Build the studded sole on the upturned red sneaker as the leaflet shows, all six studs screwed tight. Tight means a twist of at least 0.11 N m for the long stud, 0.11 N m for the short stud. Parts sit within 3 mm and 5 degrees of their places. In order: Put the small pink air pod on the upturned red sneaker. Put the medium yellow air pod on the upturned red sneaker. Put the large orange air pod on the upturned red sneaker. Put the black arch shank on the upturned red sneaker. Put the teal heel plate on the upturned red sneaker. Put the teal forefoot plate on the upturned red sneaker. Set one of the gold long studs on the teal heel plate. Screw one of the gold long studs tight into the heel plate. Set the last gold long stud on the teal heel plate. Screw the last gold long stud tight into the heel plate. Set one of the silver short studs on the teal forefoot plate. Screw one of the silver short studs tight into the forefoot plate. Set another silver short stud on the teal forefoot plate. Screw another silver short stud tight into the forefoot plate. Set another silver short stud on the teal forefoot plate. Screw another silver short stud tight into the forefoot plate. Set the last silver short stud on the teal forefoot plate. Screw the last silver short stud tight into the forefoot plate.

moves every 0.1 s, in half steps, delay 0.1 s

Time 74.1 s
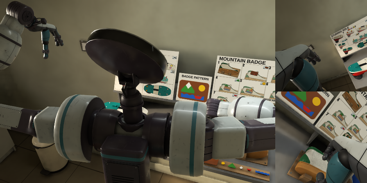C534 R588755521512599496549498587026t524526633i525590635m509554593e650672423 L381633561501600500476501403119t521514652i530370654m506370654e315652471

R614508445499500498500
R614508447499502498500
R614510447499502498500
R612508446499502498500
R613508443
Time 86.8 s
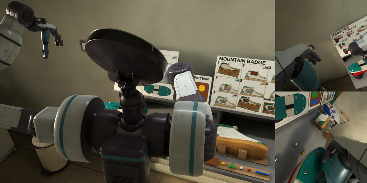C534 R471753575486597480590504457014t524534633i526580636m509556579e536671528 L381633561500600500476500403119t521514652i530370654m506370654e315651471

hold
R500500500
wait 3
Rt501506497i501493497
Rt500501500i500499500
Rt500499500i500501500
hold
Rt500498500i500501500
Rt500498500i500501500
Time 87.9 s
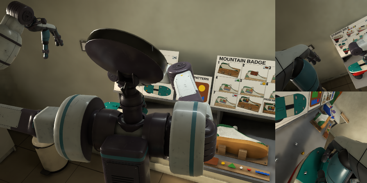C534 R471753575486597480590504457015t524533633i526581636m509556579e536671528 L381633561500600500476500403119t521514652i530370654m506370654e315651471

Rt500495500i499504500
Ri499507499m500499506
Rt500498500i499505499m500498509
Rm500498509
Rm500500507
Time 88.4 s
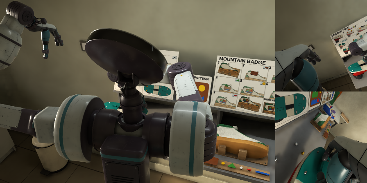C534 R471753575486597480590504457022t524528633i525588636m509554586e536671528 L381633561500600500476500403119t521514652i530370654m506370654e315651471

Ri500499500m500500505
hold
hold
R503494496502494499500t500503500i500497500m500500501
R506488490502484499500t500505500i500495500
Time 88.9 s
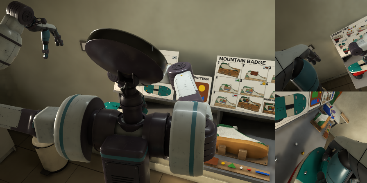C534 R471753575486597480590504457021t524529633i525587635m509554592e536671528 L381633561500600500476500403119t521514652i530370654m506370654e315651471

R512478480504470498500
R519474472505456497500t500500499i500499499e546488497
R527474465508448498500t501503498i501496498m500500498e559488495
R533486459508446498500t500499500i500499500m500501500e559456495
R536494458508444498500i500499500e548408497
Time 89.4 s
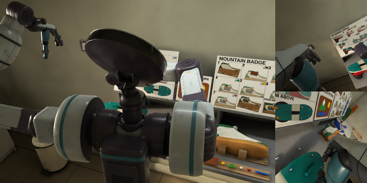C534 R477747568495598482600504493013t524534632i526581634m509554592e546667528 L381633561500600500476500403119t521514652i530370654m506370654e315652471

R541506457506446499500t500503499i500496499m500500498e544404492
R541518462507446501500t500501500i500501500m500500501e551438488
R543526470508446502500e562474484
R545542478508446502500t500499501e571506484
R544552490509444504500
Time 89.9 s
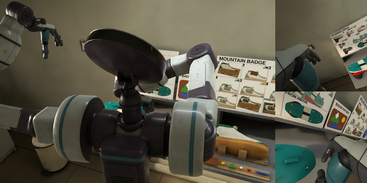C534 R488751559503599489590502544013t524534633i526581635m509554593e560649525 L381633561501600500476500403119t521514652i530370654m506370654e315651471

R541564500508444507500e576534477
R538568511508446507500e589564467
R536578517508446507500e584566466
R535584522509446509500e570544469
R529584528507444510500e557528471
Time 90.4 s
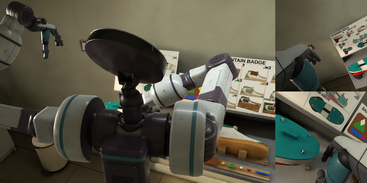C534 R498770561501600497556502583014t524534633i526582635m509555593e580660519 L381633561500600500476500403119t521514652i530370654m506370654e315651471

R525586530504444507500e547530474
R519586531503446505500e541542475
R510580531505448504500e538560473
R503566526503456501500e525554479
R497552520502464499500e515546485
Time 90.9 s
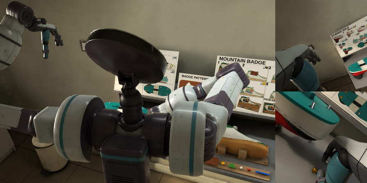C534 R503792568499600499508501600014t524534633i526582635m509555593e592670512 L381633561500600500476500403119t521514652i530370654m506370654e315651471

R494532515502476499500e511538487
R496518509503488501500e509530488
R498506505503496501500e507516492
R501504502
hold
